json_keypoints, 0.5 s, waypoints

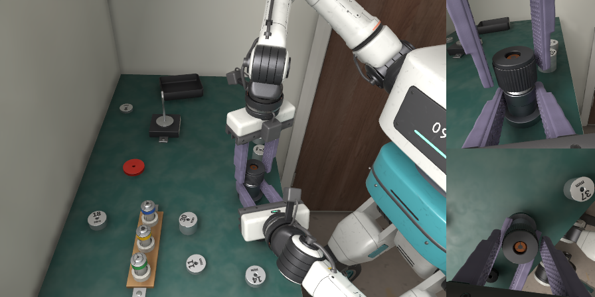R 397 -179 880, 0 0 -100, -98 -18 0, 59. L 397 -181 830, -9 -93 -34, -100 10 0, 42. Base. Camera 657 290 1428, -27 -69 -67, -94 33 4
{"right": {"points": [396.7, -179.1, 1000.0, 435.9, -171.7, 880.1, 358.0, -186.1, 879.9]}, "left": {"points": [408.0, -68.8, 871.3, 366.2, -177.9, 830.2, 427.6, -184.0, 830.2]}, "base": [0.0, 0.0, 0.000]}

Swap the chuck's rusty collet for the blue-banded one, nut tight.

{"right": {"points": [396.3, -179.2, 999.4, 420.6, -210.8, 879.5, 373.0, -147.5, 879.3]}, "left": {"points": [408.0, -68.3, 871.0, 370.9, -177.9, 829.9, 422.3, -183.2, 830.1]}, "base": [-0.3, 0.1, 0.000]}
